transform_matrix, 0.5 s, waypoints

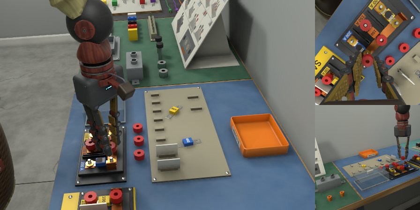R 484 39 87, 0 0 -100, 54 84 0, 23. Camera 696 -511 583, -15 81 -57, 99 15 -4
matrix: -0.841 0.541 0.000 0.484 0.541 0.841 -0.002 0.039 -0.001 -0.002 -1.000 0.087; gripper: 0.023

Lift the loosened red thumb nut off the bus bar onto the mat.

matrix: -0.098 0.995 0.000 0.509 0.995 0.098 -0.002 0.035 -0.002 -0.001 -1.000 0.088; gripper: 0.019
